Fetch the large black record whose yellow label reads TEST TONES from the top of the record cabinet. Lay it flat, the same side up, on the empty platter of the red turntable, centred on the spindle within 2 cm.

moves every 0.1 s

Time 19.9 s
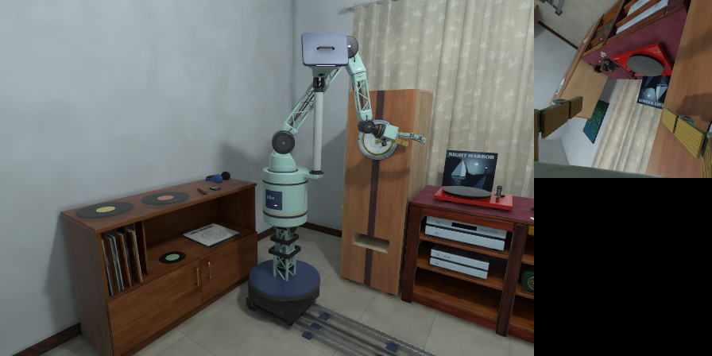C512 R739551720595530500493522597176e621413719

R500500500500500500496
R500500498498500500500
R500501495495500501489
R499501491491500501500
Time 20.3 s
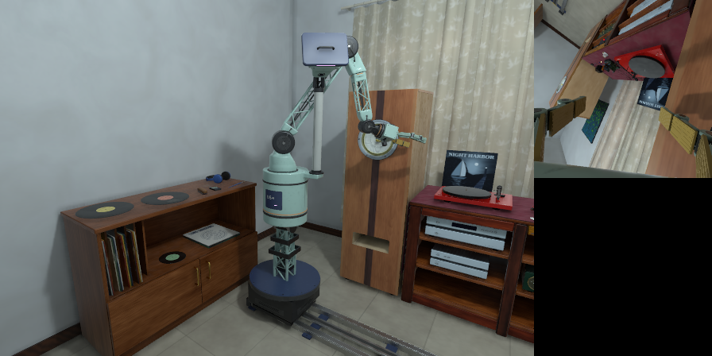C512 R739551718595531499492526596165e621413719

R499500488487500501489
R499502485482500503500
R499505483479501504484
R498510481476500506500
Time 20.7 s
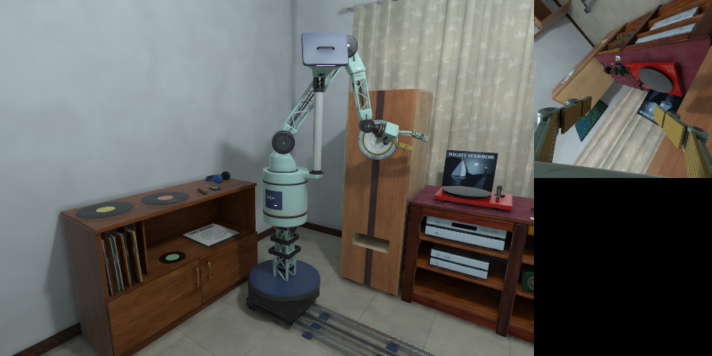C512 R738552712594534491490551585141e620412719

R497514479473499508480
R496516479472499509500
R496516482472498510480
R497517485472497512500
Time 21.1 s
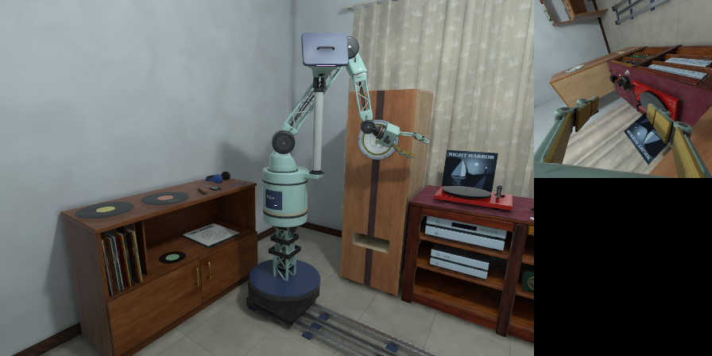C512 R737559704589540480477579557112e622413720

R496517486472497513480
R496518489473496514500
R496518492473495515479
R496518493474494516500
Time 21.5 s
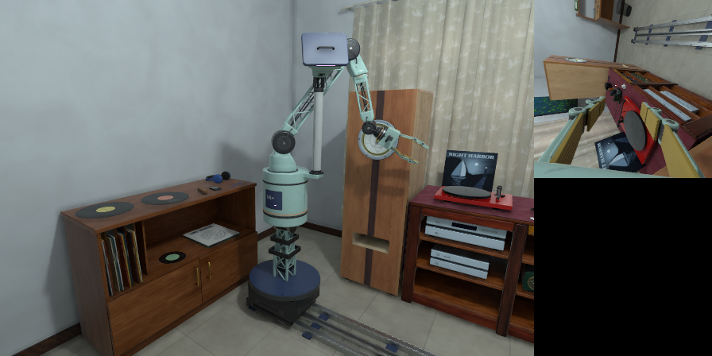C512 R735566699582548469457588521083e624415723

R497519494475493516478
R497518495476492517500
R497518498477490517479
R497518501478490518500
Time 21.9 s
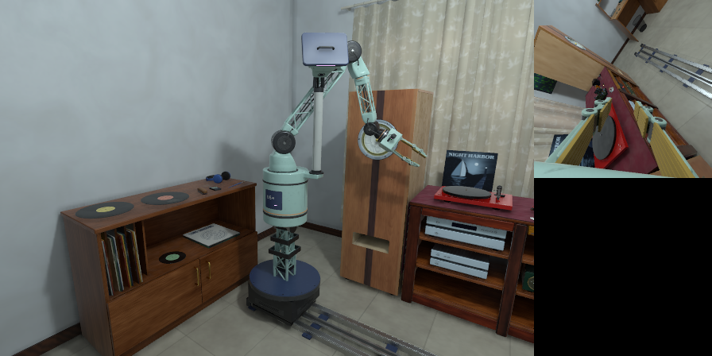C512 R734574697575555463436575484052e628417726

R497519501479489518484
R498518504482489517500
R498515505484490515491
R499512506487491512500
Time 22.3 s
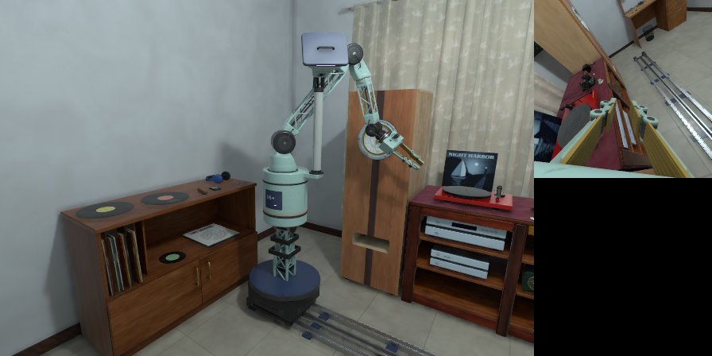C512 R733581699567561459426551456034e631420729

R499511505490493510496
R499508503493494508500
R500505503496496506500
R500502501498498503500
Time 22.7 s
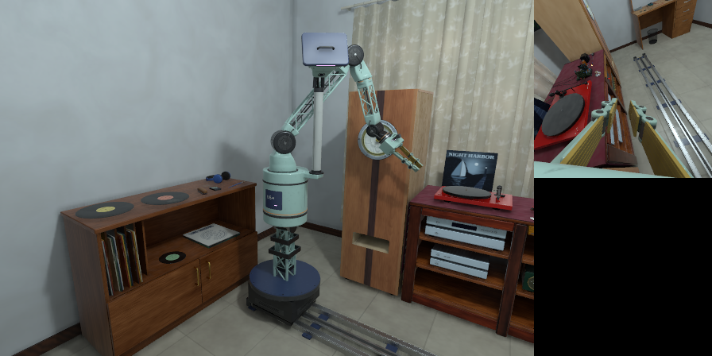C512 R733584700564564458425539446030e632422731

R500501501
hold
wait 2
B500500499
B500500496
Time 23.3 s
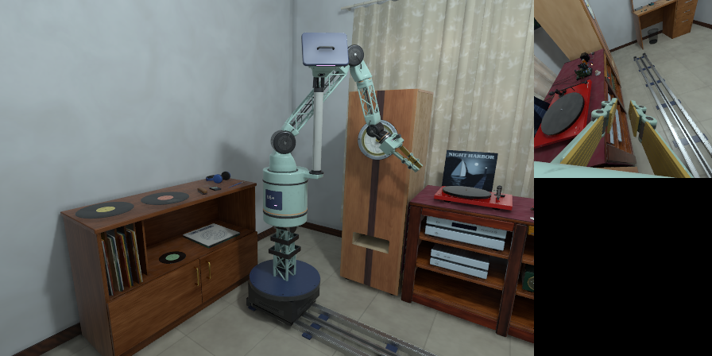C512 R733584700564564458425539446030e633422731

B500500492
B500500488
B500500485
B500500481
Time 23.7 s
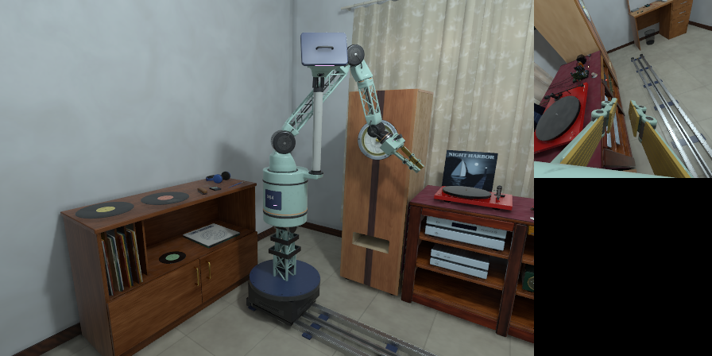C512 R732584694563564456424539448030e633422728

B500501477
B500501473
B500501469
B500501465
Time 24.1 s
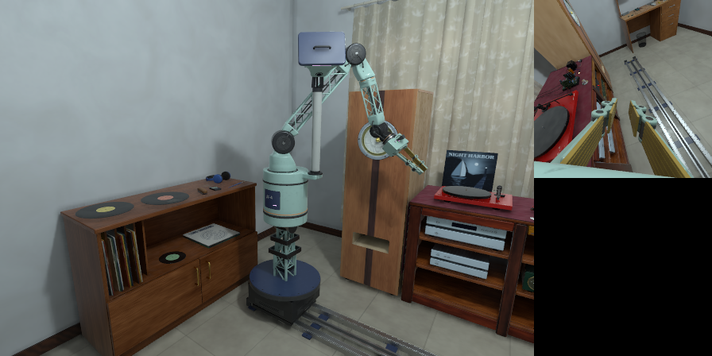C512 R729584679559564451420539454030e633422720

B500501461
B500501458
B500501455
B499502451
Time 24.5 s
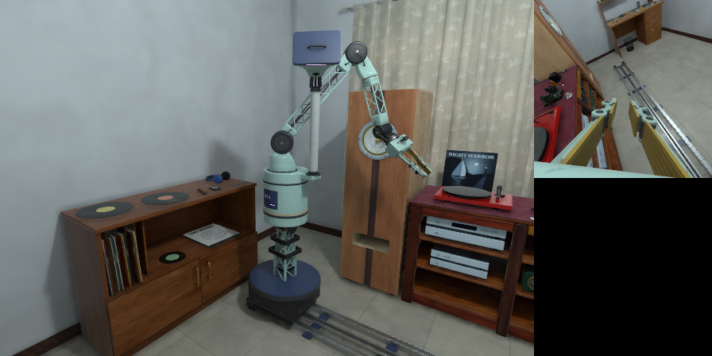C512 R722584655553564445415539464030e632422707

B499503448
B500503445
B499503442
B498504439
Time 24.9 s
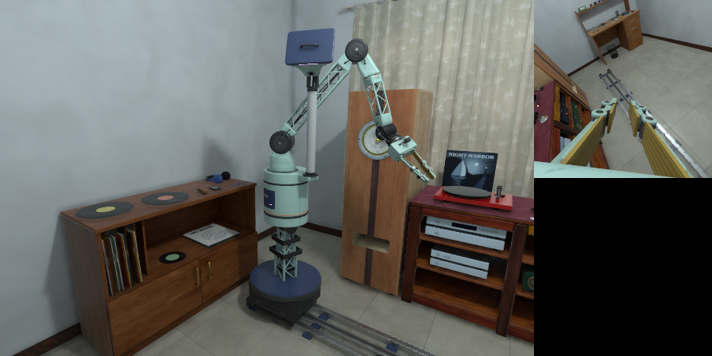C512 R710584625543564437410539478030e629422691

B499505437
B498505433
B497505430
B497506428
